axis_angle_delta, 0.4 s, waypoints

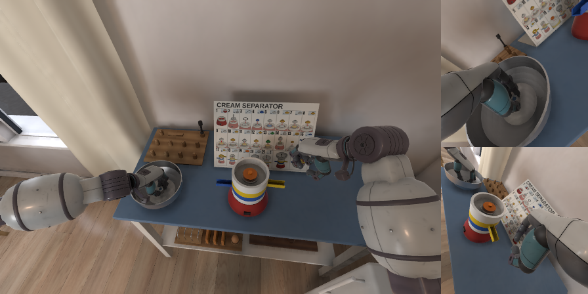R 515 -497 217, 0 0 -100, 87 49 -1, 4, tips 24 41 133, 27 76 135, 9 54 92. L 612 40 33, 2 0 -100, -91 42 -2, 12, tips 22 -42 153, 33 -74 154, 8 -75 154. Base. Camera 147 -222 810, 65 -1 -76, -8 -99 -6

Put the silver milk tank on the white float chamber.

right position: 0.0 0.0 0.0; gripper: 0.3; thumb: 0.0 0.1 0.0; index: 0.0 0.0 0.0; middle: 0.0 0.0 0.0
left position: 0.0 -0.1 2.8; gripper: 0.0; thumb: 0.2 -2.1 -0.8; index: -0.1 1.1 -0.4; middle: 0.0 1.0 -0.5
base: 0.0 0.0 0.0
